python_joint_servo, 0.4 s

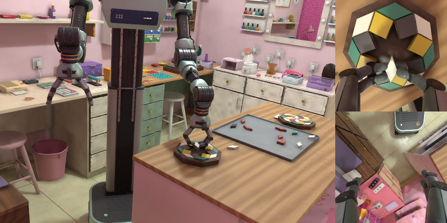R joints 29 7 85 7 -114 -91, 553 -283 241, 0 0 -100, 0 100 0, 126, tips 0 -75 146, 12 74 147, -12 74 147. L joints 24 0 56 0 -79 82, 533 241 35, 0 0 -100, -13 -99 0, 16, tips 0 19 130, 12 -15 131, -12 -14 131. Torso joints 931. Base. Camera 1734 -224 629, -91 24 -33, 23 97 8
right.servo_j([0.501, 0.121, 1.489, 0.115, -1.990, -1.583])
right.gripper.move(0.126)
right.move_thumb(0.000, -0.075, 0.146)
right.move_index(0.012, 0.074, 0.147)
right.move_middle(-0.012, 0.074, 0.147)
left.servo_j([0.415, 0.005, 0.969, 0.003, -1.384, 1.433])
left.gripper.move(0.016)
left.move_thumb(0.000, 0.019, 0.130)
left.move_index(0.012, -0.015, 0.131)
left.move_middle(-0.012, -0.014, 0.131)
torso.move(0.931)
base.move(0.000, 0.000, 0.000)

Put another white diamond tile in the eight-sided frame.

left.servo_j([0.404, 0.008, 0.975, 0.006, -1.378, 1.431])
left.gripper.move(0.001)
left.move_thumb(0.000, 0.010, 0.125)
left.move_index(0.012, -0.007, 0.127)
left.move_middle(-0.012, -0.006, 0.127)
